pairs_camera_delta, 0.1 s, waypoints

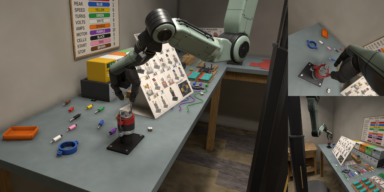R -57 1 819, 7 88 47, -87 -17 45, 9, tips 20 36 148, 21 76 150, 8 52 89, -14 48 79. Base. Camera 443, 1 -94 -34

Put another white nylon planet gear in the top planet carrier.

position x=+33 y=-6 z=+33 rotation rx=-3.1 ry=+9.2 rz=+5.6 grip=+1 thumb thumb_x=+0 thumb_y=+0 thumb_z=+0 index index_x=+0 index_y=+0 index_z=+0 middle middle_x=+0 middle_y=+0 middle_z=+0 ring ring_x=+0 ring_y=+0 ring_z=-1 | base forward=+1 left=+0 turn_left=+0.0
